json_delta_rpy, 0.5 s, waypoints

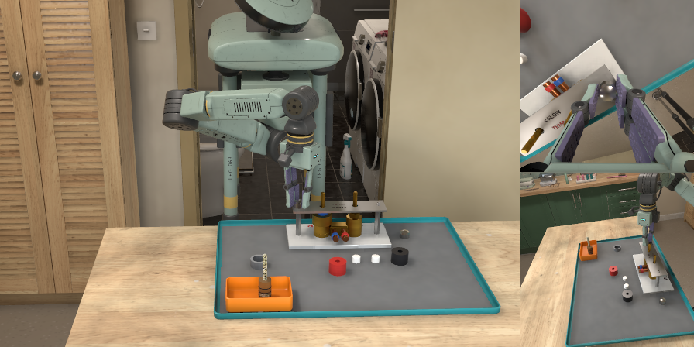R 624 36 113, 0 0 -100, -57 -82 0, 23. Base. Camera 2307 -104 879, -92 2 -38, 3 100 0

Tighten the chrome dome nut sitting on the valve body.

{"arm": {"position": {"x": 0.5, "y": -0.1, "z": 0.8}, "rotation": {"roll": 0.2, "pitch": 0.1, "yaw": -43.8}, "grip": 0.00}, "base": {"forward": 0.0, "left": -0.1, "turn_left": 0.0}}
